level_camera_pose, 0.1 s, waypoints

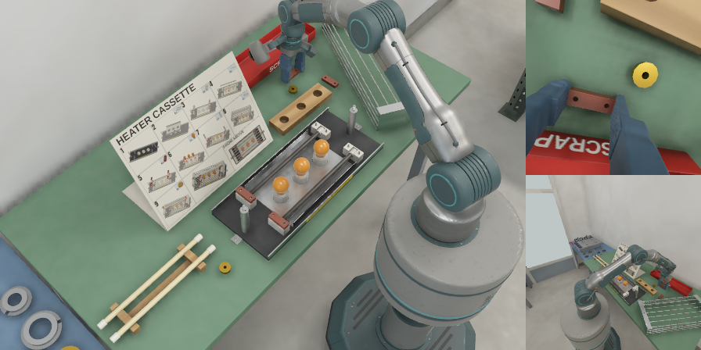R 53 1332 1329, -8 99 -8, -67 -11 -73, 57. Base. Camera 1347, -1 82 58, 100 2 0
R513833582492599492433489427057 B500500500

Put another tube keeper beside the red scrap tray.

R513833582492599492433489427065
